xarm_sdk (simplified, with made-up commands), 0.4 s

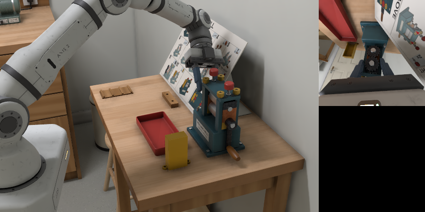R 594 270 1004, 6 -73 -68, 95 26 -19, 48. Base. Camera 396 -794 1551, 4 87 -49, 100 -6 -3
arm.set_servo_cartesian([594.4, 269.9, 1004.1, -164.1, 45.2, 116.7])
arm.set_gripper_position(374)
base.move(0.0, 0.0, 0.0)

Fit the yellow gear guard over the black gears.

arm.set_servo_cartesian([576.1, 301.7, 1041.1, -165.2, 43.3, 115.9])
arm.set_gripper_position(421)
base.move(0.2, 0.0, 0.0)
